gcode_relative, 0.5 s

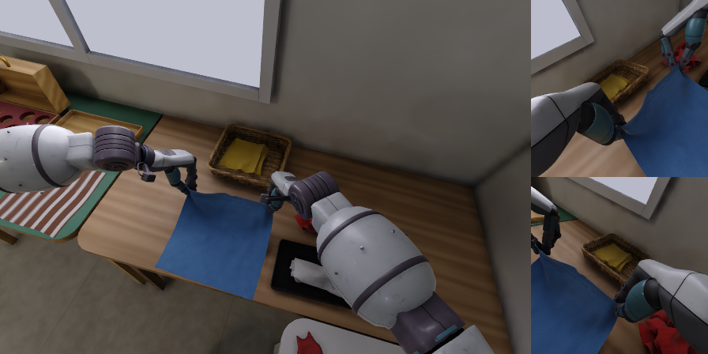R 806 -74 100, -17 14 -97, 87 48 -8, 0, tips 20 49 154, 30 63 155, 6 61 154. L 737 174 97, -8 -20 -98, -99 16 5, 0, tips 19 -49 154, 31 -64 155, 6 -59 154. Base. Camera 441 -191 777, 54 22 -81, 46 -89 7

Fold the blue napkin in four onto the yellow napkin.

T1 G91 G1 X29.2 Y6.4 Z-7.5 A0.0 B-1.4 C0.1 S0.0
T2 G91 G1 X28.9 Y6.8 Z-6.8 A0.5 B-1.7 C-0.1 S0.0
